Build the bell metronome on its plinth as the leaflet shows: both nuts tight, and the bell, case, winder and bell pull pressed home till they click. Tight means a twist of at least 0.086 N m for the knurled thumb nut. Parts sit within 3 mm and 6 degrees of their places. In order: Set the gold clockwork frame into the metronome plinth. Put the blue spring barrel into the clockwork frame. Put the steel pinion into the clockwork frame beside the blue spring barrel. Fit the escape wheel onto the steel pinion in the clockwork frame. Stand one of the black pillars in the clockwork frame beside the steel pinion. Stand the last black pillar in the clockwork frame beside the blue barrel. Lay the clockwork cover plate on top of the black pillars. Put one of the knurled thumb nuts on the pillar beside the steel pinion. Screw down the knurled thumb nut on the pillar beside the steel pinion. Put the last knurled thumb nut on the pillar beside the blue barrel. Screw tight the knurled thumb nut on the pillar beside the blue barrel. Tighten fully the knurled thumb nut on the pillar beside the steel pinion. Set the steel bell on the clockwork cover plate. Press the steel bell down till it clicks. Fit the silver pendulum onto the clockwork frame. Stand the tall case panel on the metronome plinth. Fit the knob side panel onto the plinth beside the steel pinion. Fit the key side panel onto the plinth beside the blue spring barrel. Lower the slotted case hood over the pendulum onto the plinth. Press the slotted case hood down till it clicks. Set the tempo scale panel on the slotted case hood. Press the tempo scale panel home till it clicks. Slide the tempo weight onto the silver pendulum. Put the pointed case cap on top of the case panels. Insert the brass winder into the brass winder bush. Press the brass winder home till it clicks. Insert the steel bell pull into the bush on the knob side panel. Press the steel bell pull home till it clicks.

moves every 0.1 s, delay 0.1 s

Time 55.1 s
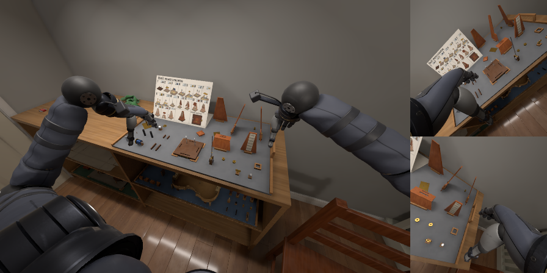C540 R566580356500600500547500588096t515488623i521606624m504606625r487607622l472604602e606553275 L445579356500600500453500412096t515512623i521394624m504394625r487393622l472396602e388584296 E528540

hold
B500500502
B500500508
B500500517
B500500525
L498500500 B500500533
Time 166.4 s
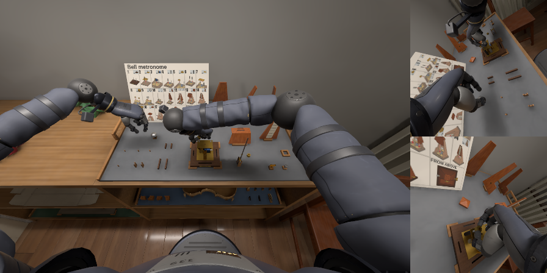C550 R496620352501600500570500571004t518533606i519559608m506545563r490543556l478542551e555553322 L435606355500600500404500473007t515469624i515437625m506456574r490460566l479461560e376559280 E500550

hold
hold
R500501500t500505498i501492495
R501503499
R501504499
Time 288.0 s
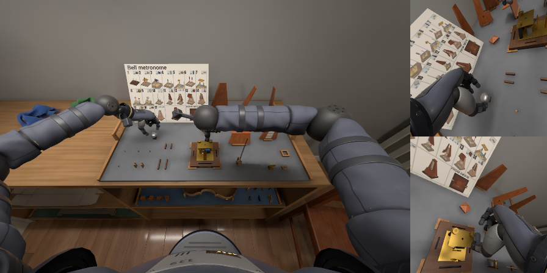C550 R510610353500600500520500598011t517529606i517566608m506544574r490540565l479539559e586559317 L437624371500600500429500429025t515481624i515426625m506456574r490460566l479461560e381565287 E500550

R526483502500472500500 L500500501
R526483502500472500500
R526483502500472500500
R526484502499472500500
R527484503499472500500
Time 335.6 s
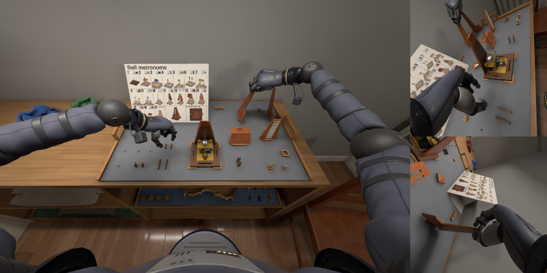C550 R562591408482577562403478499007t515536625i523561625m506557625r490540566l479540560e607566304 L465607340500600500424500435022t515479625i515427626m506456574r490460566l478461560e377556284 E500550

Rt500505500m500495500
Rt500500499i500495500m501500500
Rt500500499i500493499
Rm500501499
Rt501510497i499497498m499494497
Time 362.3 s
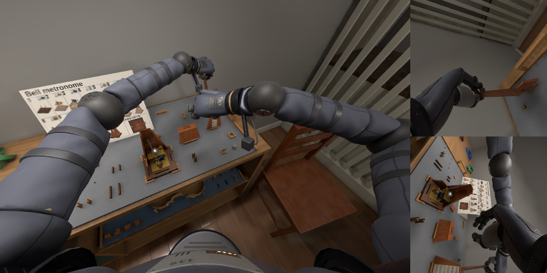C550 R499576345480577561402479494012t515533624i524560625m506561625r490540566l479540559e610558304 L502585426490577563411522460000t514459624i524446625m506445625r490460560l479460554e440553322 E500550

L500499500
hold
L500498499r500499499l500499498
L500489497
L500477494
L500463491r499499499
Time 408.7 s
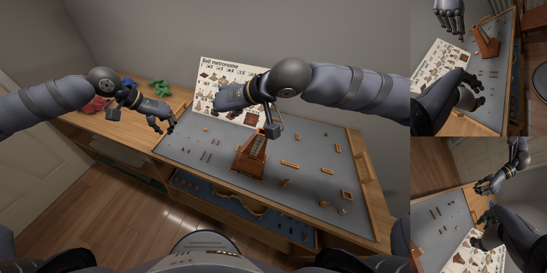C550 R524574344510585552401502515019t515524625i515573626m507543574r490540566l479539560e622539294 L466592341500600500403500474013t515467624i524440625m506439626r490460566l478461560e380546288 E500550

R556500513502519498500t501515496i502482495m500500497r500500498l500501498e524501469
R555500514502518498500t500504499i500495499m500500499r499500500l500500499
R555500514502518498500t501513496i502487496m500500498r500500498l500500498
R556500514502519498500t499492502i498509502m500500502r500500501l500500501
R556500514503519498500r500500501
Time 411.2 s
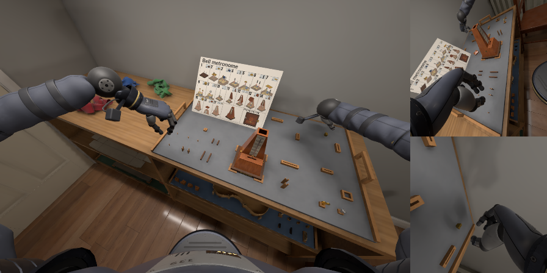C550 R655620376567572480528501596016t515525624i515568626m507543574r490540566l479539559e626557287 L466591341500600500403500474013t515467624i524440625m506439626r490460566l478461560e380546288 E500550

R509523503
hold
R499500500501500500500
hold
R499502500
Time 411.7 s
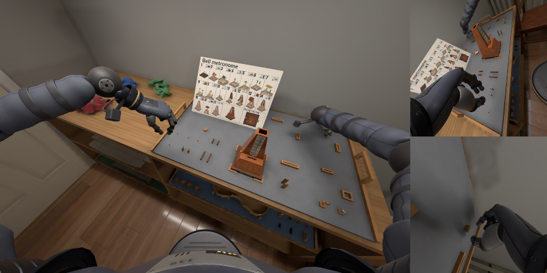C550 R660630378566571474537500593016t515525624i515568626m507543574r490540566l479539559e620563293 L466591341500600500403500474013t515467624i524440625m506439626r490460566l478461560e380546288 E500550

R499508501500499500500
R498513500500498500500
R499515500
R500513500
R499508500
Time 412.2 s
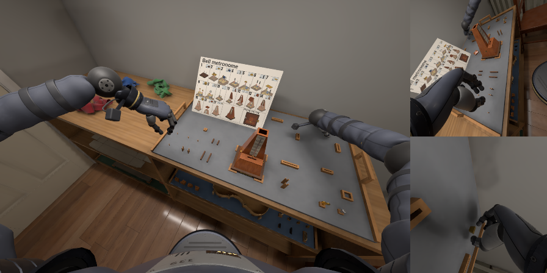C550 R660635378566571475536500593016t515525624i515568626m507543574r490540566l479539559e619566294 L466591341500600500403500474013t515467624i524440625m506439626r490460566l478461560e380546288 E500550

hold
hold
Rt500504500i500495500
Rt500505500i500494500
Ri500493500
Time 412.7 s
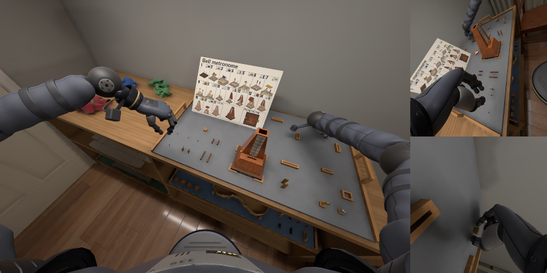C550 R660637378566571475536500593013t515527624i515566626m507543574r490540566l479539559e618566294 L466591341500600500403500474013t515467624i524440625m506439626r490460566l478461560e380546288 E500550

Rt501504500i501493500
Rt500504500i501493500
Ri501493499
Rt500501500i500496499
Rt501505498i501493497m500500499r500500499l500500499
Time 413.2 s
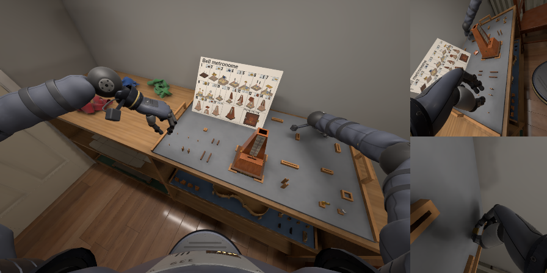C550 R660637378566571475536500593005t515531625i516559626m507543574r490540566l479539559e619566294 L466591341500600500403500474013t515467624i524440625m506439626r490460566l478461560e380546288 E500550

Rt501506498m500500497r500500497l500500497
R500497500t501505499i501495499
R500494500i501496499m500500497r500500497
R500489500m500500497r500501498l501501498
R500487500r500501498
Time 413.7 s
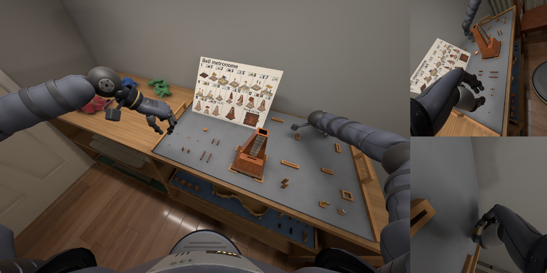C550 R660635378566571475536500593005t515531624i516558626m507543571r490540562l478540556e619566294 L466591341500600500403500474013t515467624i524440625m506439626r490460566l478461560e380546288 E500550

R500490500
hold
hold
hold
R500485500 L500485500
R500471500 L500471500
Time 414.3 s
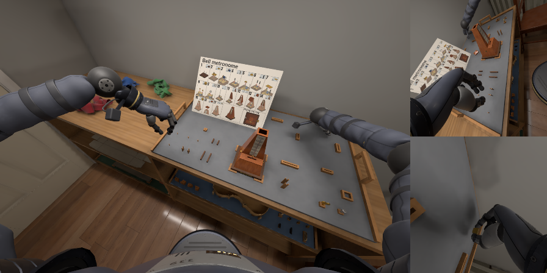C550 R660631377566571475536500593005t515531625i516558626m507543569r490541561l479541555e621563292 L466591340500600500403500474013t515467624i524440625m506439626r490460566l478461560e380546288 E500550

R500464499e509481494 L500464499
R500467499 L500467499
R500479500 L500479500
hold
hold
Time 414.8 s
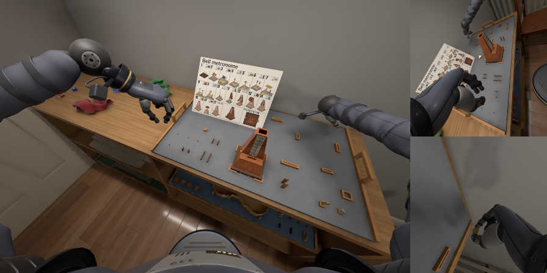C550 R660617378566571475536499593005t515531625i516558626m507543569r490541561l479541555e624557290 L466577341500600501403500474013t515467624i524440625m506439626r490460566l478461560e381542289 E500550

L500500500
hold
hold
hold
L500500499
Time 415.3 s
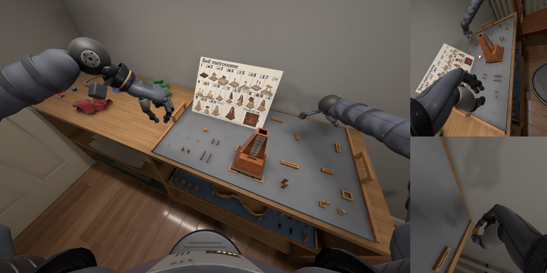C550 R660617378566571475536500593005t515531625i516558626m507543569r490541561l479541555e624557290 L466576340500600500403500474013t515467624i524440625m506439626r490460566l478461560e381541289 E500550

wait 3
B500500497
B500500488
L500500500 B500500475
R502500498 L501500500 B500500461
R503500498 L502500500 B500500450
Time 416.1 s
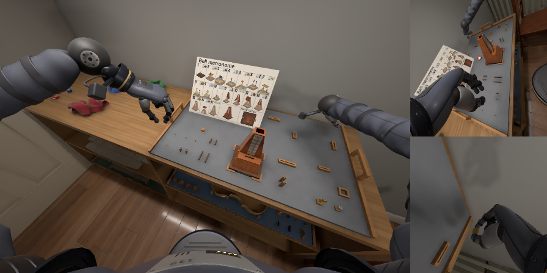C550 R660617378566570475536500593005t515531625i516558626m507543569r490541561l479541555e624557290 L466577340500600500403500474013t515467624i524440625m506439626r490460566l478461560e381541288 E500550

B500500440
R501500499 L502500500 B500500432
B500500427
R501500499 B500500424
B500500423
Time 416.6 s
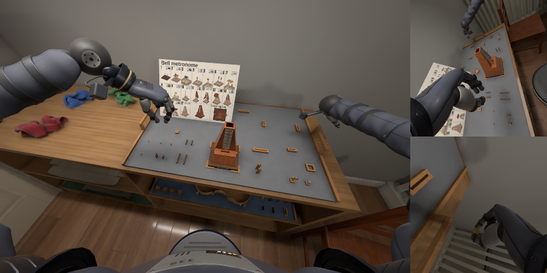C550 R660617377566571475536500593005t515531625i516558626m507543569r490541561l479541555e626557286 L466577340500600500403500474013t515467624i524440625m506439626r490460566l478461560e383542292 E500550

B500500425
B500500430
B500500436
B500500445
R498499501 B500500455
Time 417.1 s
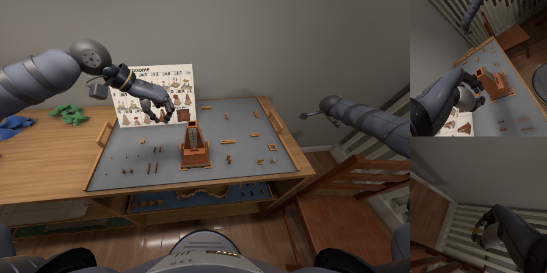C550 R660617377566571475536500593005t515531625i516558626m507543569r490541561l479541555e624557289 L466577340500600500403500474013t515467624i524440625m506439626r490460566l478461560e381542289 E500550

B500500468
L498500500 B500500480
R498499501
R497499501 L497500499
R498499501
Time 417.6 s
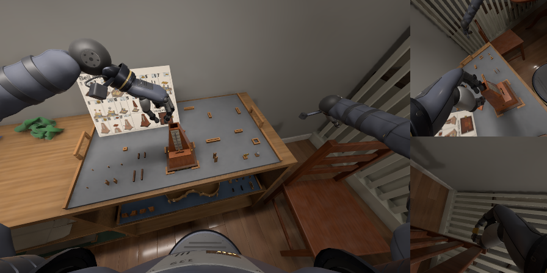C550 R660617377566571475536500593005t515531625i516558626m507543569r490541561l479541555e624557290 L466577340500600500403500474013t515467624i524440625m506439626r490460566l478461560e380542289 E500550

hold
hold
hold
R491493497500497500500 L483509493500488500500
R481485495500493500500 L465519485500475500500
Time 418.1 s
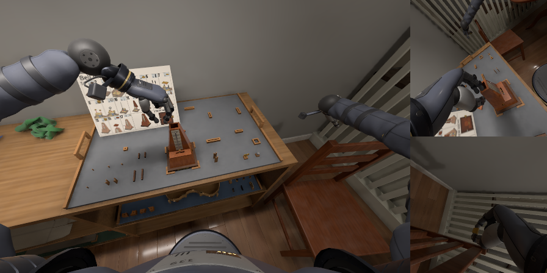C550 R660617378566571475536500593005t515531625i516558626m507543569r490541561l479541555e624557290 L466577340500600500403500474013t515467624i524440625m506439626r490460566l478461560e380542288 E500550

R469475491500488500500 L457523480500470500500
R461469488500485500500 L458523480500470500500
R459468488500484500500 L460523482500471500500
R460470489499484501500t502506498m500500498r500500499 L463521484500473500500
R459469490499484501500t502507498i500495499l500500499 L477513490500483500500
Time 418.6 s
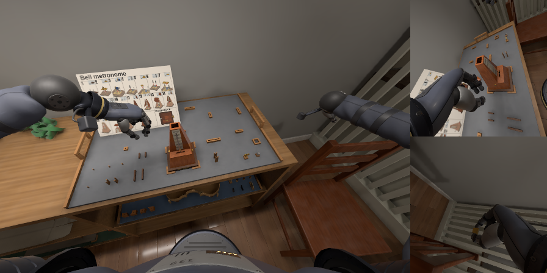C550 R644604374570570490514499599005t515531625i516558626m507543569r490541561l479541555e632552280 L446588332500600500428500430013t515467624i524440625m506439626r490460566l478461560e368546264 E500550

R458468489500484500500i500494498m500500497r500501498e508488485
R458468489500484500500t501507498i501492498r500501498l500500498
R459469489499484501500t500508498i501491497m500500497r500501497 L500500501
R460470489499484501500l500501498
R459470489500484500500m500501498r499501498l500501498 L500500500500499500500
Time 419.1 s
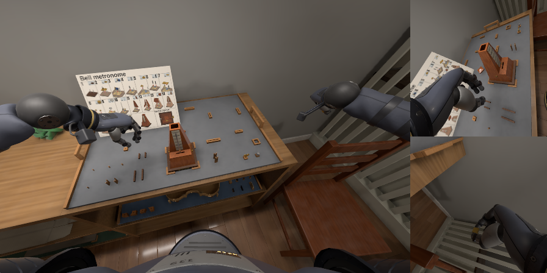C550 R621588368570571512484499599004t516532624i516559626m507544566r490542559l479541553e635547272 L440592329500600500440500420013t515467624i524440625m506439626r490460566l478461560e366547255 E500550

R456474488500484500500m500501498r499501498
R455479488499484501500 L500500500
R453487489499484501500
R451493488499484500500e497495507
R450497487500483500500t500506498i501495498e496495508
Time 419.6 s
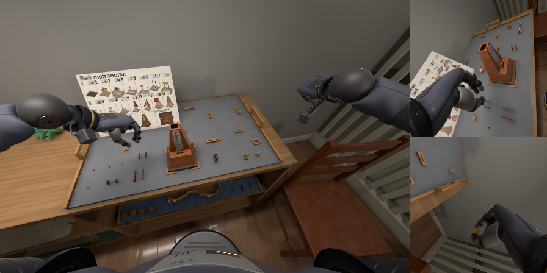C550 R598575363563571532456499590005t516532624i516558626m507545563r490543556l478542551e636545271 L440592329500600500440500420013t515467624i524440625m506439626r490460566l478461560e366547256 E500550

R450499487500483500500t500505499i501496499m500500501r500500501l500500501e495495510
R449501487499484500500t500506498i501494498m500500502r500499502
R450500487499484501500t500504499i501495499m499499503l501499502
R450500488500484501500t500503499r500499502l501499502
R450500488500484501500m500500502r500500502l501499502
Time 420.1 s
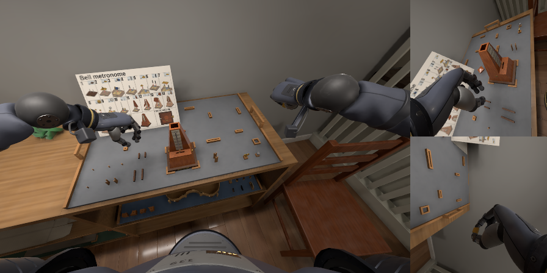C550 R567574356549571550429500570005t516532624i516559626m506544565r490542558l478541553e632542279 L440591329500600500440500420013t515467624i524440625m506439626r490460566l478461560e366547256 E500550

R449500487500484500500m500500502r500500502e488496522
R449500487500483500500e484493523
R450500488500483500500
R450501488499484501500
R450503488499484501500
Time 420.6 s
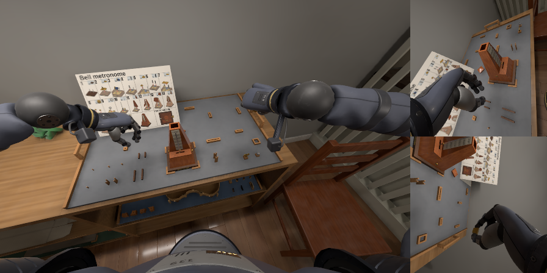C550 R542574350534571562412500548005t516531624i516559626m506544568r490542560l479540554e625540289 L440591329500600500440500420013t515467624i524440625m506439626r490460566l478461560e366547256 E500550

R451504488500484500500
R451505488500484500500e475498525
R450506488500483501500e473500524
R450506488500483501500e472501523
R451507488500484500500t500506499
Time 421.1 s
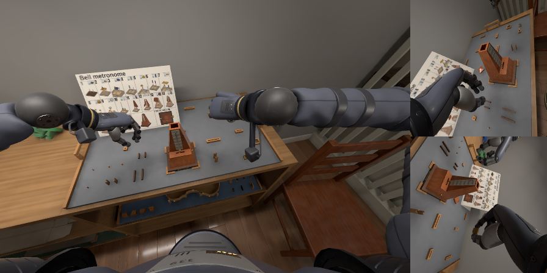C550 R515577344514572569402500520005t516531624i516559626m506544568r490542560l479540554e612540303 L440592329500600500440500420013t515467624i524440625m506439626r490460566l478461560e366547256 E500550

R451507488500484500500t500505499i500496499
R450507488500483501500
R451507489500483501500
R454507489500484500500e467500515
R465509492500488500500t501506499i501493498m500500499r500500499
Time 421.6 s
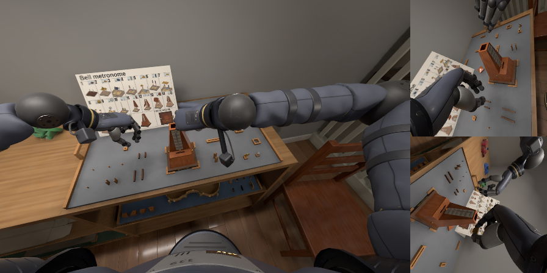C550 R487580337493572569401500490005t515532624i516559626m506544568r490542560l479540554e594542315 L440592329500600500440500420013t515467624i524440625m506439626r490460566l478461560e366547256 E500550

R479511495500493501500t501507498l500500499
R492508498t501506499m500500498r500500498
R499503499t501504499i501496499m500500499r500500499
Rm500500501r500500501l501500500
Rl501500501
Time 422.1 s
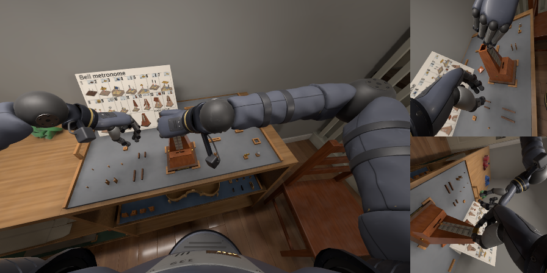C550 R476584334484572568402499478005t516532624i516559626m506544566r490541559l478540553e586543318 L440591329500600500440500420013t515467624i524440625m506439626r490460566l478461560e366547256 E500550

Rt500504499
hold
hold
L500500501
hold
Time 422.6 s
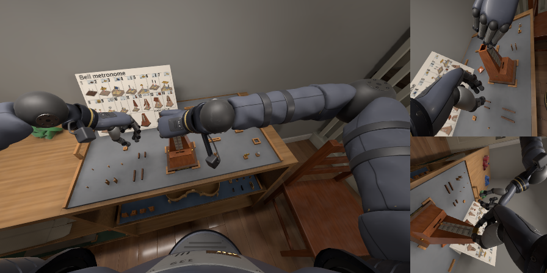C550 R476584335484572568402499478005t516532624i516559626m506544567r490542560l479540554e586543318 L440591329500600500440500420013t515467624i524440625m506439626r490460566l478461560e366547256 E500550

L500500500
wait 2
R500502500
R500504499
R500505499
R500504500
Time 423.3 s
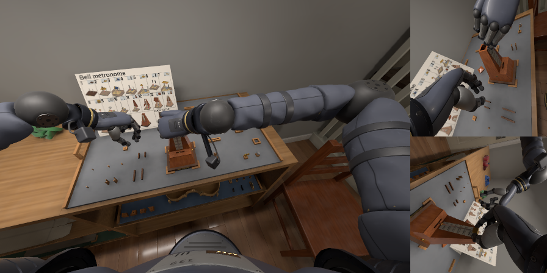C550 R476585334484572568402499478005t516532624i516559626m506544567r490542560l479540554e586544318 L440591329500600500440500420013t515467624i524440625m506439626r490460566l478461560e366547256 E500550

R500503500
hold
hold
hold
hold
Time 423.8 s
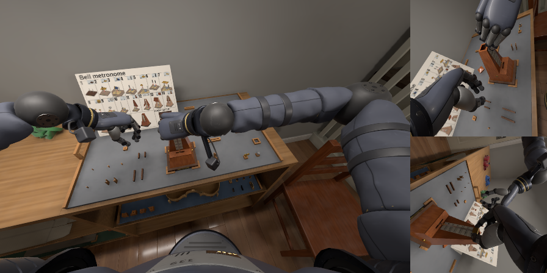C550 R476586334484572568402499478005t516532624i516559626m506544567r490542560l479540554e586545318 L440591329500600500440500420013t515467624i524440625m506439626r490460566l478461560e366547256 E500550

hold
R501510500
R501521500
R500527500
R500527500
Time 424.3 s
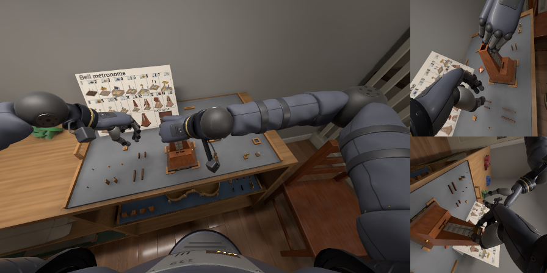C550 R476592334484572568402499478005t516532624i516559626m506544567r490542560l479540554e586550318 L440591329500600500440500420013t515467624i524440625m506439626r490460566l478461560e366547256 E500550

R500527499
R500526499
R500526500
R500525500
R501521500
